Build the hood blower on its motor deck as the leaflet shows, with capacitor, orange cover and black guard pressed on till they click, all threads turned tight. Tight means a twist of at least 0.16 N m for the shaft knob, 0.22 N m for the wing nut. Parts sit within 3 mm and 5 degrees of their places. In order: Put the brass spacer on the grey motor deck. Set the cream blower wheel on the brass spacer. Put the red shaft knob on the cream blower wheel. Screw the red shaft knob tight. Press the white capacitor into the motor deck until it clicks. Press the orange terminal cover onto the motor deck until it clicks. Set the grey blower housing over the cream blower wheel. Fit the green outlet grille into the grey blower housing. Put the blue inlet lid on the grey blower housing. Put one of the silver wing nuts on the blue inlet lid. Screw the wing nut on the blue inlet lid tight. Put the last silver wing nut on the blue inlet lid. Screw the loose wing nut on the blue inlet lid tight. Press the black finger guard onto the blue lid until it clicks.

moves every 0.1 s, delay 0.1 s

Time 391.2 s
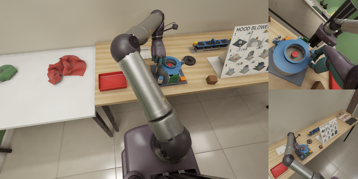C559 R540636378501600494514494401005t515536624i523552622m506560624r490543556l478541551e495569329

R500486499500497500500t500495500i500508501m500506500r500499501l500499501
R501485500500485500500t499494500i501509502m500504501r500499502l501498503
R500487500500469500500i501508502r500498506l501498505
R500491500500450500500r500499504l501499503
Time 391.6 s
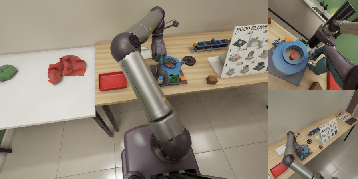C559 R540632378501600494520494402019t515530624i523561624m506566625r490541557l478540553e496567329

R498495500500436500500i500503501l500500502
R498498501500428500500r500500505l500500502
R498499501500426500500
R498499500500425499500
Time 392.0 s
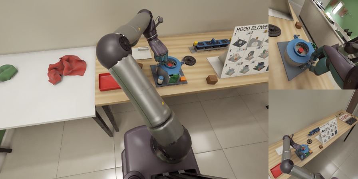C559 R539630378504600496578494438022t515528624i523565626m506566625r490540563l478539557e489560316

R498499499500425499500l501500502
R498499498500425499500r500500501
R498500498500425500500
R498500498501425500500l500500501
